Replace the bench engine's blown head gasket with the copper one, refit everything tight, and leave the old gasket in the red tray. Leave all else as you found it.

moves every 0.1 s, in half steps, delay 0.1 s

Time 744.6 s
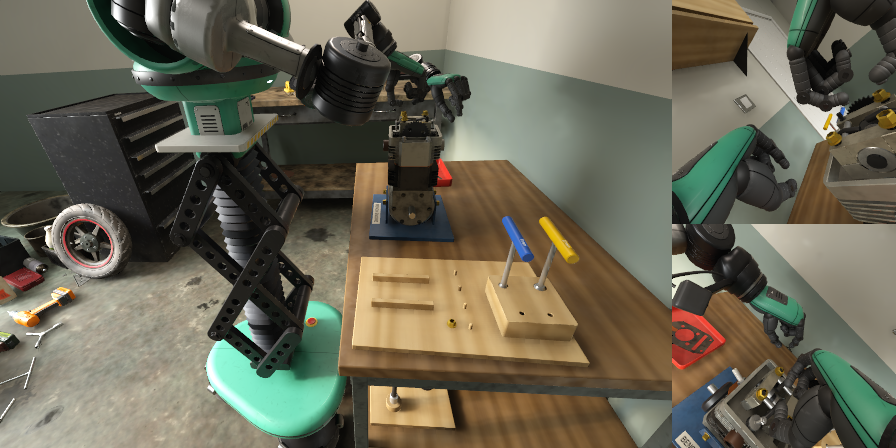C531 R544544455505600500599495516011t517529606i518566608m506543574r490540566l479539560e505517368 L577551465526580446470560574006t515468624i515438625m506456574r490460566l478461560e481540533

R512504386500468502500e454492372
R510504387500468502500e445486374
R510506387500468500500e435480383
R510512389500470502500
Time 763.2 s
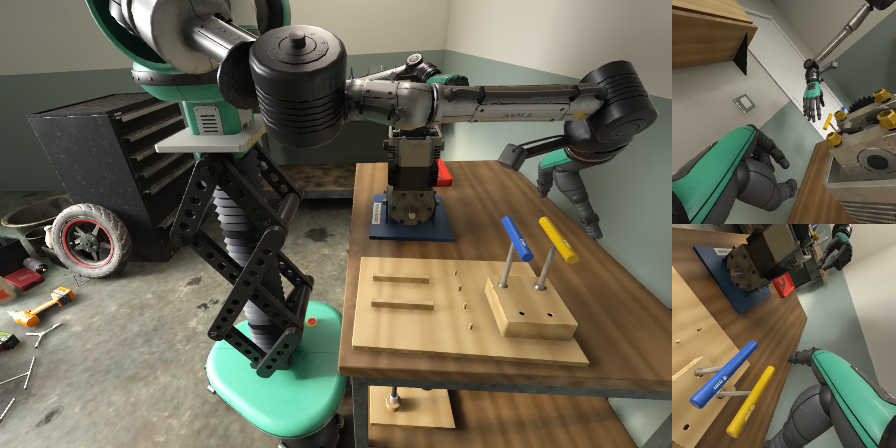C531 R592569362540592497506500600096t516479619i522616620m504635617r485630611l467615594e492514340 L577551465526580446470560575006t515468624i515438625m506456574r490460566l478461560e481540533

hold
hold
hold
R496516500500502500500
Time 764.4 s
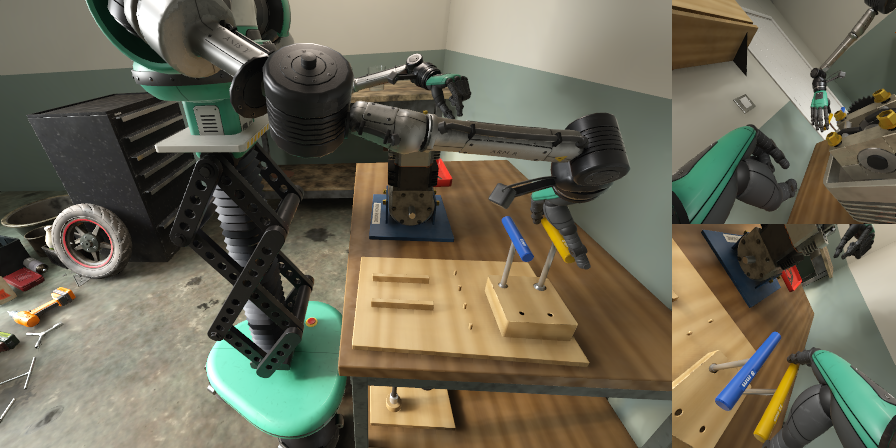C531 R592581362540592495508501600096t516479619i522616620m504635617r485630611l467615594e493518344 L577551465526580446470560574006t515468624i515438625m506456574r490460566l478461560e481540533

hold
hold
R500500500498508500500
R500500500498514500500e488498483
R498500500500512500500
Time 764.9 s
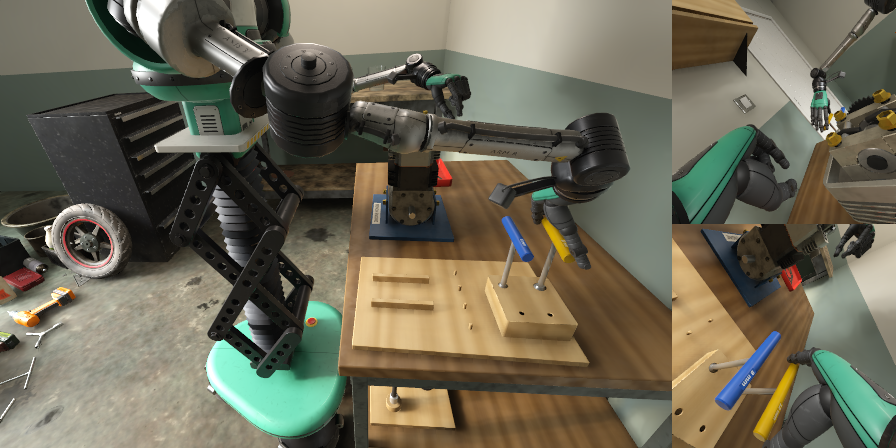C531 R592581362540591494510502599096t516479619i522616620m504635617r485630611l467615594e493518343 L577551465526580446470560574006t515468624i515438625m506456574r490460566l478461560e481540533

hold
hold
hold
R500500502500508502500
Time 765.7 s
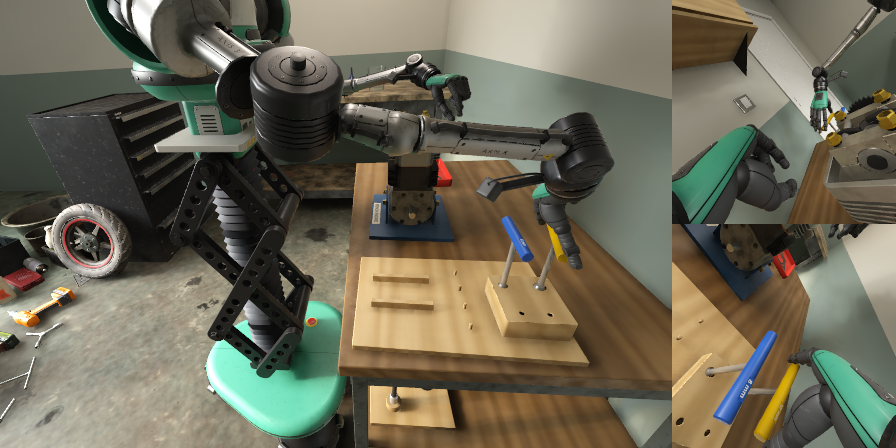C531 R592581362538592490522502597096t516479619i522616620m504635617r485630611l467615594e490518340 L577551465526580446470560574006t515468624i515438625m506456574r490460566l478461560e481540533

hold
hold
Rt499512504m500485507
Rt499522505m500480509
Rm500481508
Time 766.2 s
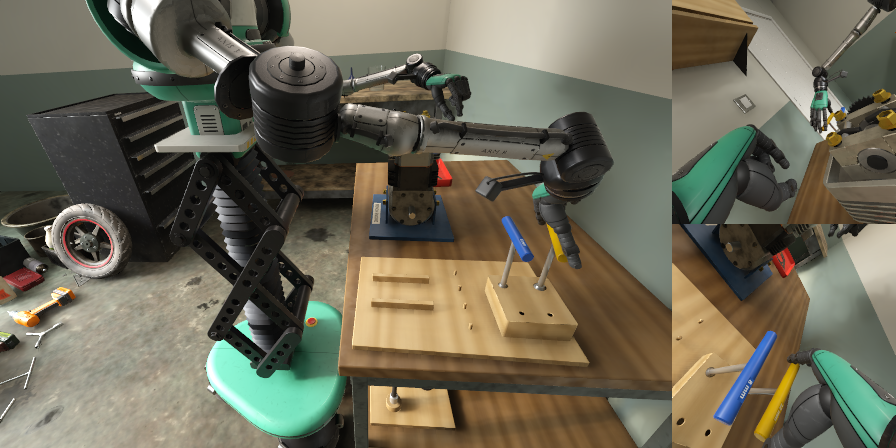C531 R592581362538592489522502597096t515485622i522616620m504626621r485630611l467615594e490518340 L577551465526580446470560574006t515468624i515438625m506456574r490460566l478461560e481540533

Rt498509500m500484504
Rt502504500m500481504
Rt497500499m500488501
Rt495500499m501488500
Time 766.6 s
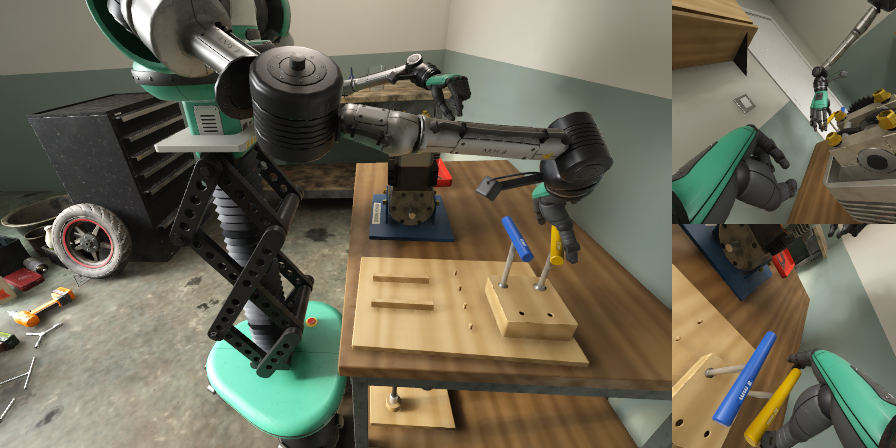C531 R592581363538592490522502597096t514498623i522616620m503608626r485630611l467615594e490518340 L577551465526580446470560574006t515468624i515438625m506456574r490460566l478461560e481540533

Rm501489500
Rt497500500m502489500
Rm502489499
Rm502489499
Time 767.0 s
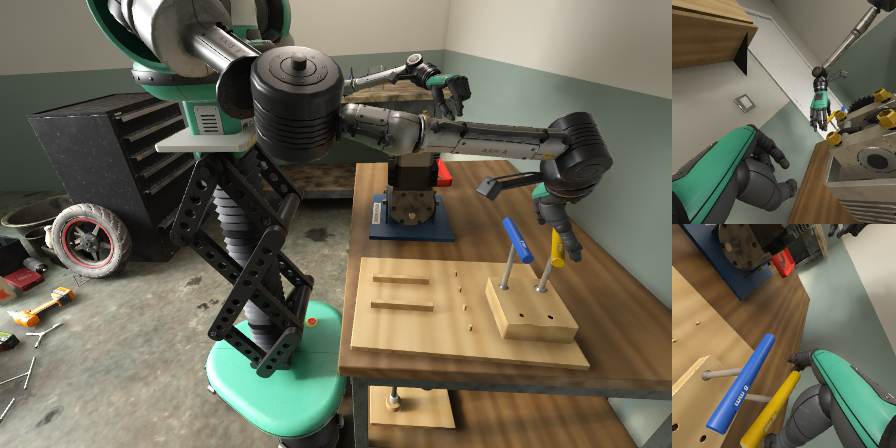C531 R592581363538592490522502597096t509498623i522616620m504603626r485630611l467615594e490518340 L577551465526580446470560574006t515468624i515438625m506456574r490460566l478461560e481540533

Rm501490499
Rm500491499
Rm499494500
Rt505492499m500506500
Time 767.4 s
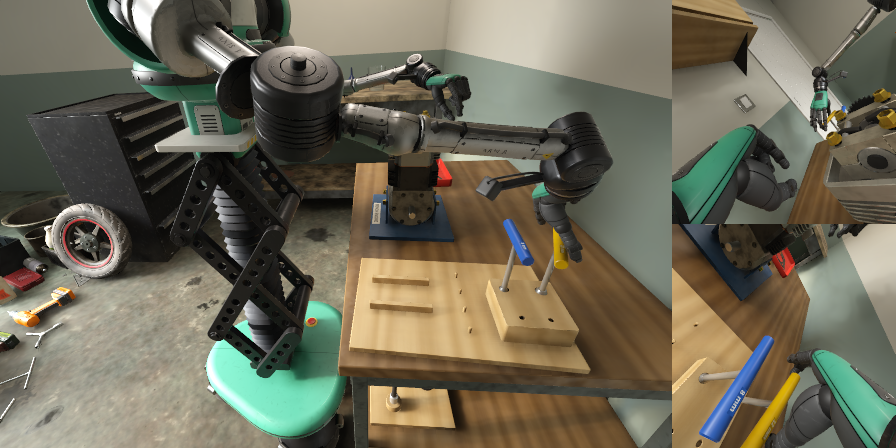C531 R592581362538592489522502597093t509498623i522616620m505598625r485630611l467615594e490518340 L577551465526580446470560574006t515468624i515438625m506456574r490460566l478461560e481540533

Rt506487499m501519497
Rt506487498m502520495
Rt503490498m501520494
R500500502t501492497m500514495
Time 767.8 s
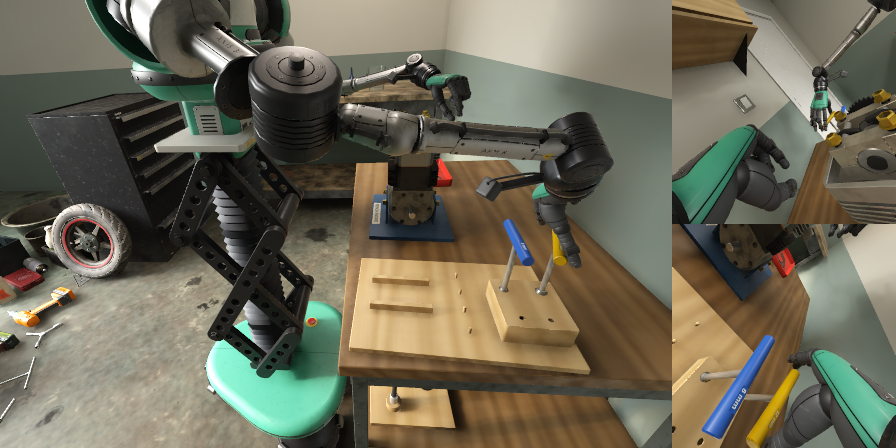C531 R592581362538592489522502597096t515485622i522616620m506617621r485630611l467615594e490518340 L577551465526580446470560575006t515468624i515438625m506456574r490460566l478461560e481540533

Rt500495498m499508498
Rm498505499
Rm499504500
Rm499504500
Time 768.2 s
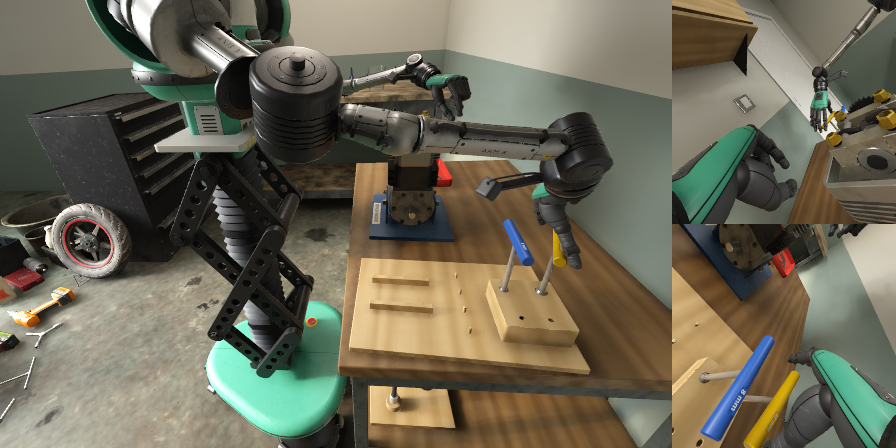C531 R592581362538592489522502597096t515479619i522616620m504630618r485630611l467615594e490518340 L577551465526580446470560574006t515468624i515438625m506456574r490460566l478461560e481540533

Rm500505499
hold
hold
hold
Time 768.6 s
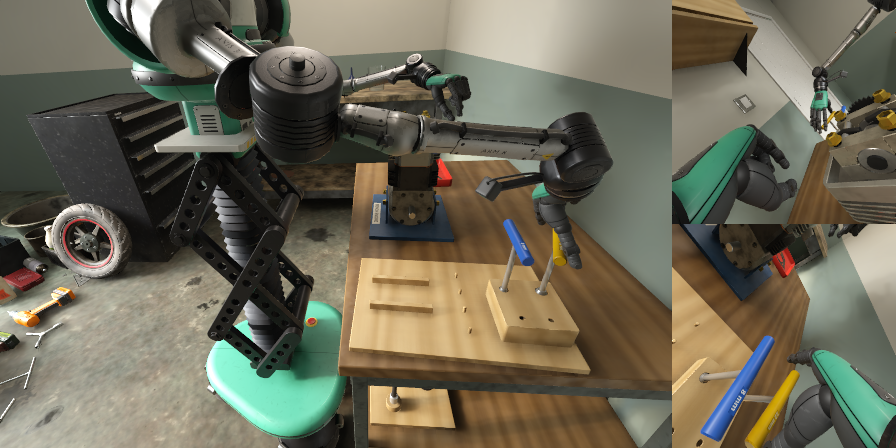C531 R592581362538592489522502597096t515479619i522616620m504635617r485630611l467615594e490518340 L577551465526580446470560574006t515468624i515438625m506456574r490460566l478461560e481540533

hold
hold
hold
hold
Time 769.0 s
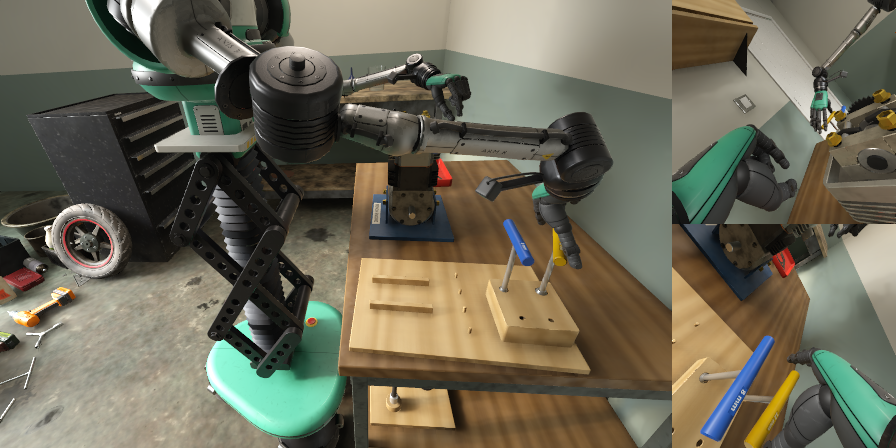C531 R592581362538592489522502597096t515479619i522616620m504635617r485630611l467615594e490518340 L577551465526580446470560574006t515468624i515438625m506456574r490460566l478461560e481540533

hold
hold
hold
hold
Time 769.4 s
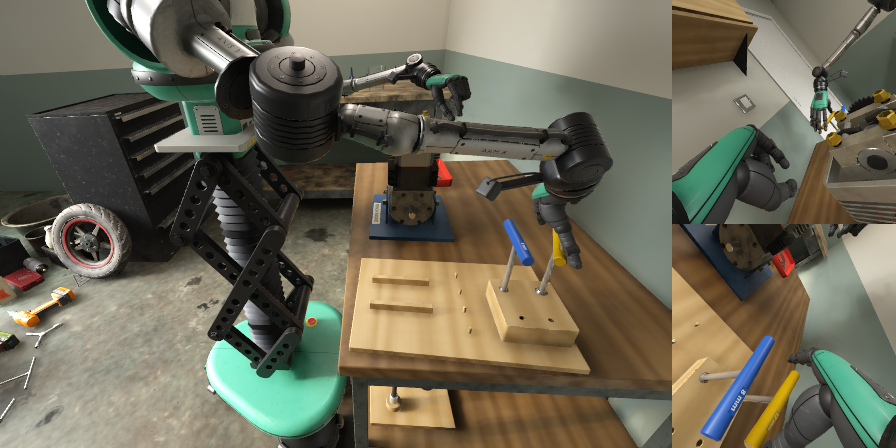C531 R592581362538592489522502597096t515479619i522616620m504635617r485630611l467615594e490518340 L577551465526580446470560574006t515468624i515438625m506456574r490460566l478461560e481540533

hold
hold
hold
hold
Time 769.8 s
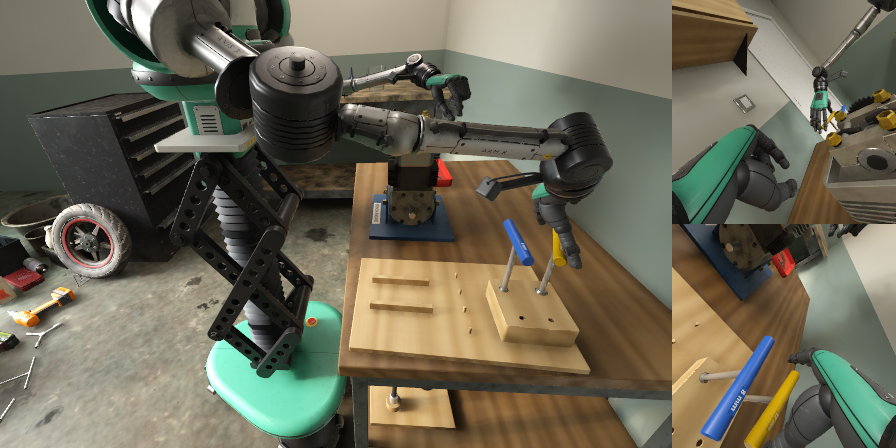C531 R592581362538592489522502597096t515479619i522616620m504635617r485630611l467615594e490518340 L577551465526580446470560574006t515468624i515438625m506456574r490460566l478461560e481540533

R498482498500506498500
R493468495498514498500
R487476491498526496500
R485498489497534494500
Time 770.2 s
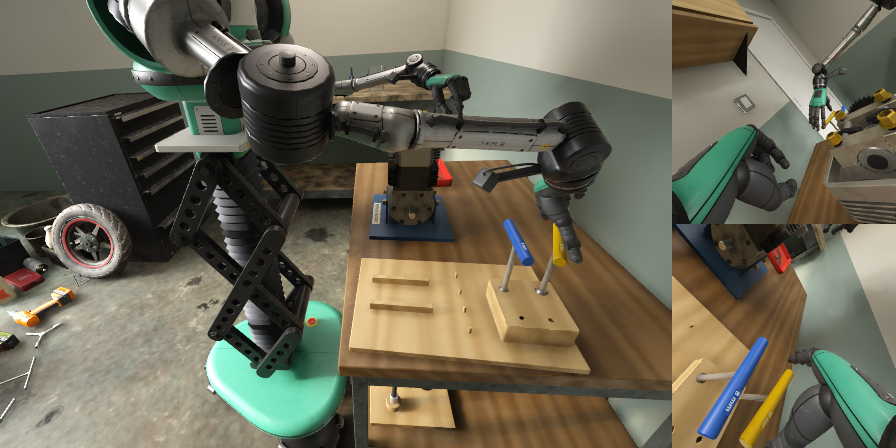C531 R591577361538591485531503595096t515479619i522616620m504635617r485630611l467615594e486517335 L577551465526580446470560574006t515468624i515438625m506456574r490460566l478461560e481540533

R491518491500526496500
R503522494500512498500
R506518497
hold
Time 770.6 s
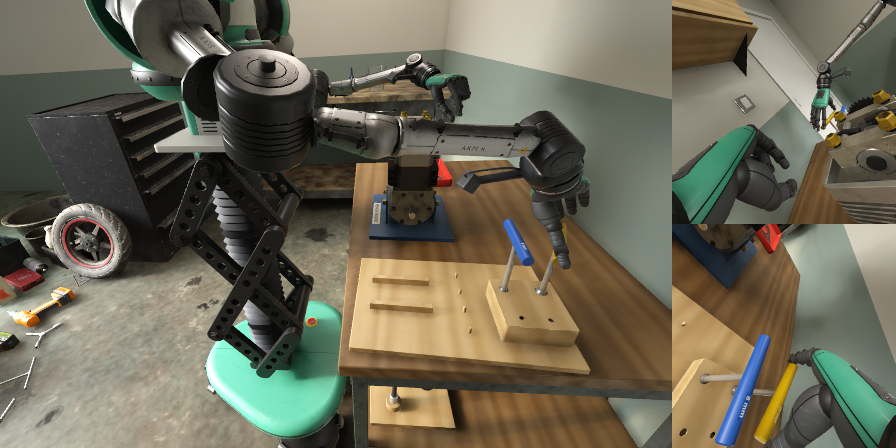C531 R590581359537591480543502590096t515479619i522616620m504635617r485630611l467615594e483518333 L577551465526580446470560574006t515468624i515438625m506456574r490460566l478461560e481540533

hold
hold
hold
hold
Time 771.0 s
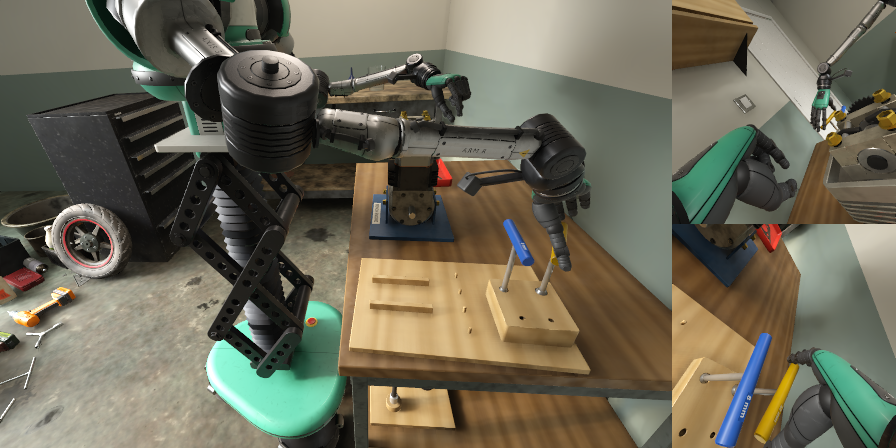C531 R590581359537591480542502591096t515479619i522616620m504635617r485630611l467615594e484519334 L577551465526580446470560574006t515468624i515438625m506456574r490460566l478461560e481540533

R502502500502508500500
R502502502502514502500
hold
R500498500500504500500
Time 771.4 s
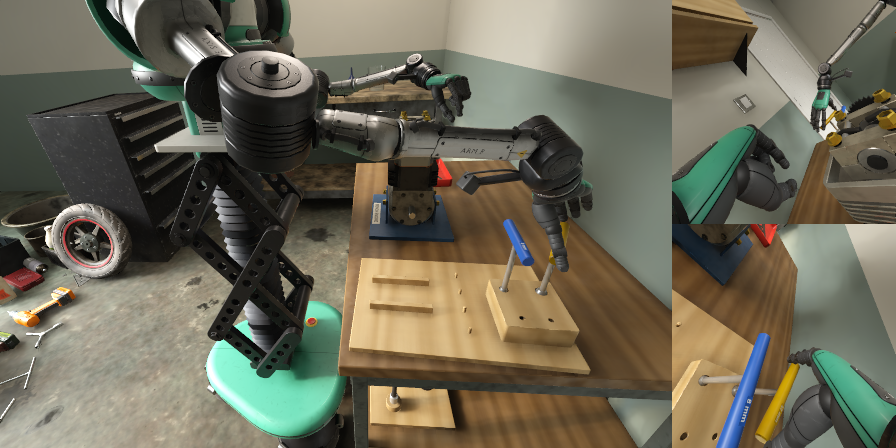C531 R590581360535591479548502588096t515479619i522616620m504635617r485630611l467615594e483518334 L577551465526580446470560574006t515468624i515438625m506456574r490460566l478461560e481540533

hold
hold
hold
R498502500500508502500
R498502500500514502500
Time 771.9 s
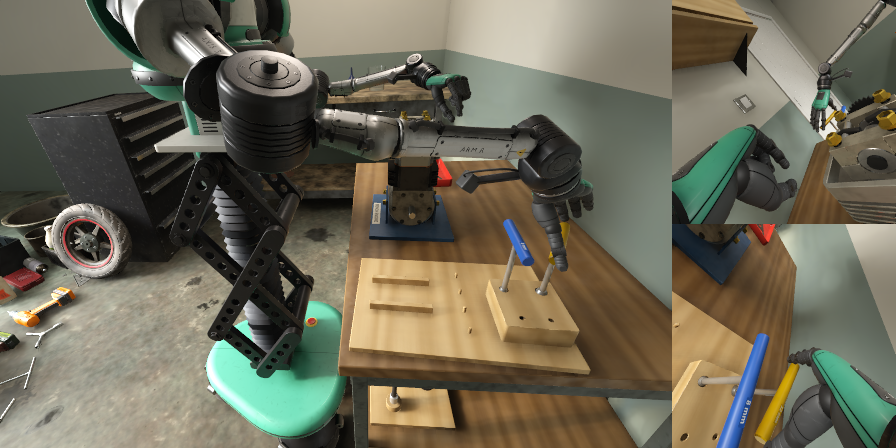C531 R590581359535591478548502588096t515479619i522616620m504635617r485630611l467615594e483518334 L577551465526580446470560574006t515468624i515438625m506456574r490460566l478461560e481540533

Re500492496
R500500500500504500500
hold
hold
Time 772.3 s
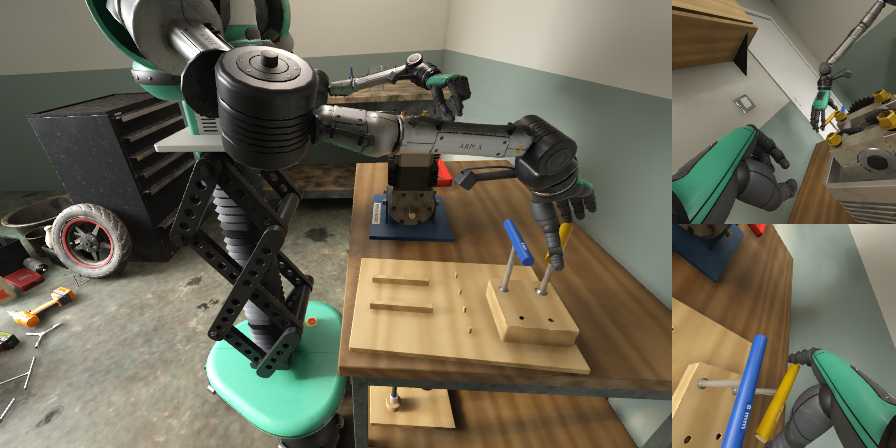C531 R590582359533591476554502584096t515479619i522616620m504635617r485630611l467615594e483517333 L577551465526580446470560574006t515468624i515438625m506456574r490460566l478461560e481540533

hold
Rt500506503m500486507
Rt500520505m499480509
Rt499521504m499481508
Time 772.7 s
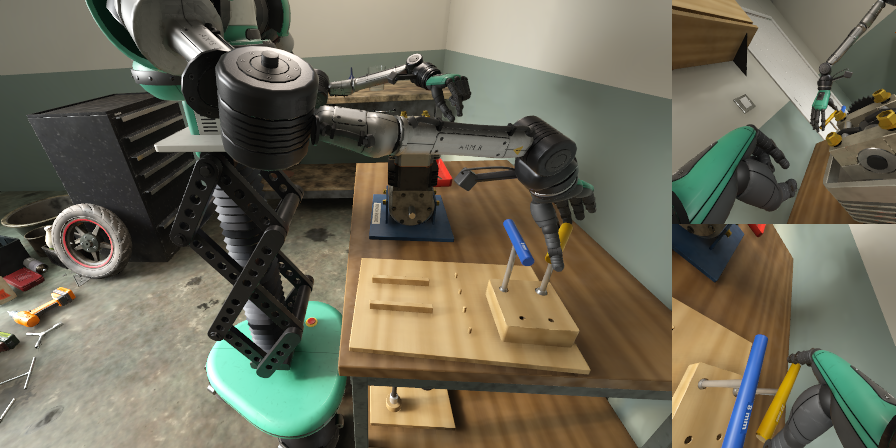C531 R590582359533591476554502584096t515486622i522616620m504622623r485630611l467615594e483517333 L577551465526580446470560574006t515468624i515438625m506456574r490460566l478461560e481540533

Rt499519502m500486504
Rt502514501m500480505
Rm501479505
Rt504512501
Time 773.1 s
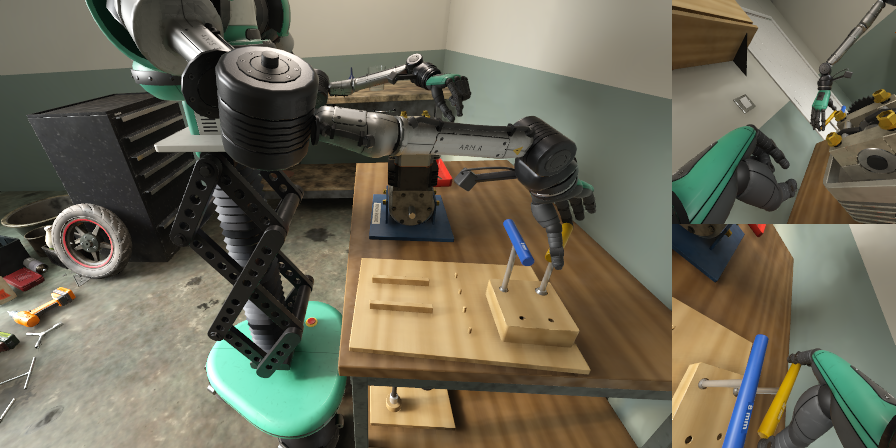C531 R590582359533591476554502584096t518491621i522616620m503619624r485630611l467615594e483518333 L577551465526580446470560574006t515468624i515438625m506456574r490460566l478461560e481540533

Rt504513502m501482505
Rt504514502m502483505
Rt503514502m502484504
hold
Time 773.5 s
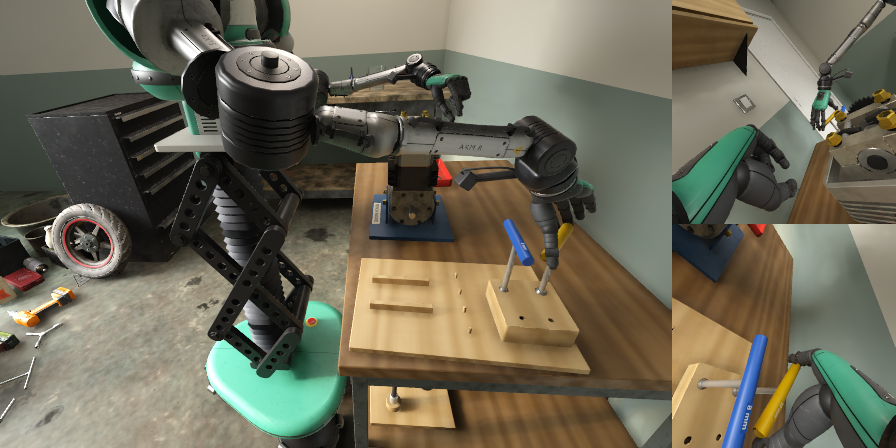C531 R590582359533591477554502584096t524490621i522616620m503618624r485630611l467615594e483517333 L577551465526580446470560574006t515468624i515438625m506456574r490460566l478461560e481540533

hold
Rt489498501m500515493
Rt491499502m500520490
Rm500519489
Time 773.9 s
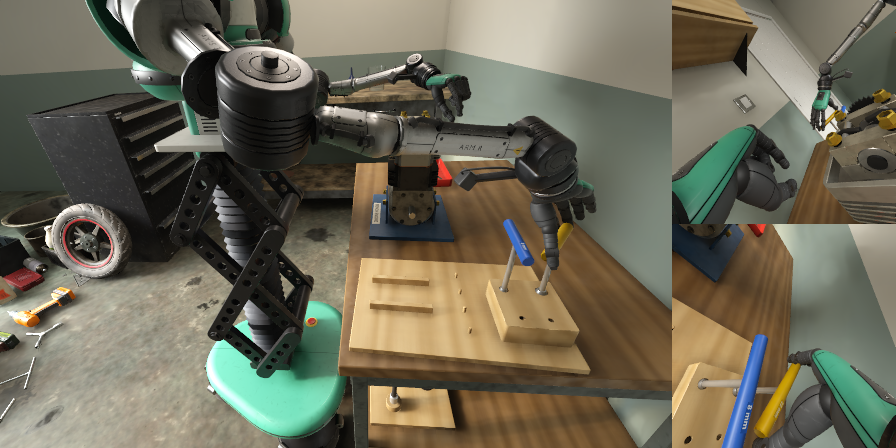C531 R590582359533591477554502584096t517489622i522616620m503630619r485630611l467615594e483518333 L577551465526580446470560574006t515468624i515438625m506456574r490460566l478461560e481540533

Rt496496500m500511494
R500498500t499493498m500501500
Rt500492497m500496503
Rt502494498m500495504
